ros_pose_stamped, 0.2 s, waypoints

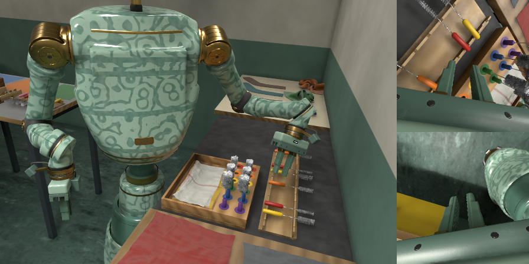R 247 -237 46, 13 -1 -99, -99 9 -13, 15. L 271 428 121, 29 -38 -88, -9 -93 37, 26. Base. Camera 987 -77 646, -86 26 -43, 27 96 5
right_pose: {position: {x: 0.2470, y: -0.2373, z: 0.0462}, orientation: {x: -0.674, y: 0.736, z: -0.050, w: 0.044}}
right_gripper: {position: 0.0149}
left_pose: {position: {x: 0.2706, y: 0.4282, z: 0.1208}, orientation: {x: 0.970, y: -0.015, z: 0.150, w: 0.191}}
left_gripper: {position: 0.0258}
base: {forward: 0.0000, left: 0.0000, turn_left: 0.000}

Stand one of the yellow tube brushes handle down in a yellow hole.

right_pose: {position: {x: 0.2468, y: -0.2373, z: 0.0462}, orientation: {x: -0.674, y: 0.736, z: -0.050, w: 0.044}}
left_pose: {position: {x: 0.2743, y: 0.4304, z: 0.1207}, orientation: {x: 0.975, y: 0.034, z: 0.106, w: 0.191}}
base: {forward: 0.0000, left: 0.0000, turn_left: -0.001}
